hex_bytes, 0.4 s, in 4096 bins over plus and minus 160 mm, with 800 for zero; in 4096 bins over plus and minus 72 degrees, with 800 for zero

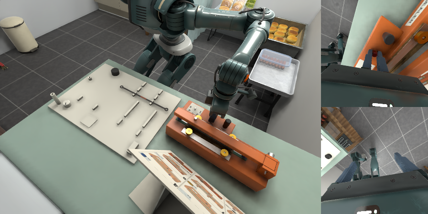R -424 292 935, 0 100 0, -55 0 83, 110. L 204 506 355, 0 100 0, -32 -1 -95, 15. Base. Camera 561, 2 79 62, 100 -2 0

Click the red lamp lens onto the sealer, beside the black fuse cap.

800800800800800800000800800800800800800C46800800800
